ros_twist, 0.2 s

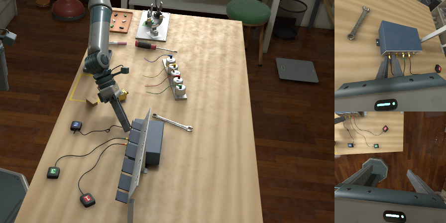R 445 -272 390, 0 0 -100, 0 -100 0, 128. L 680 144 33, 57 -31 -76, 17 -86 48, 15. Camera 1087 -1055 1136, -17 76 -63, 96 27 8

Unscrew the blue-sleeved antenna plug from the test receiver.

right_twist: {linear: {x: 0.001, y: 0.000, z: 0.000}, angular: {x: 0.00, y: 0.00, z: 0.00}}
right_gripper: {position: 0.128}
left_twist: {linear: {x: -0.001, y: -0.003, z: -0.002}, angular: {x: 0.78, y: 0.15, z: 0.00}}
left_gripper: {position: 0.022}
